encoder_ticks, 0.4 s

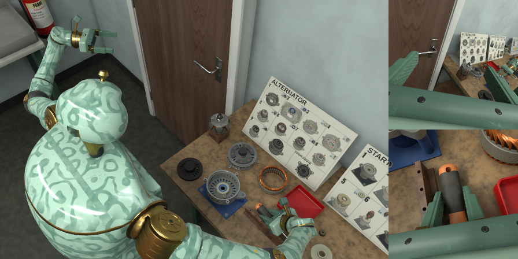R joints 54 45 -89 55 -60 64 -126, 464 -276 20, 4 70 -72, 100 -7 -1, 33. L joints -15 59 51 81 -79 94 -87, 383 566 408, 77 -62 -15, -61 -78 12, 110. Torso joints 462. Base. Camera -71 -521 1283, 38 47 -80, 76 -65 -3
2668,2558,1032,2670,1370,2773,620,33,1876,2717,2627,2970,1153,3112,1052,110,462,0,0,2048

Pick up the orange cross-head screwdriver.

2697,2640,1056,2812,1378,2781,661,0,1848,2653,2618,3151,1118,3018,1216,110,462,0,0,2048
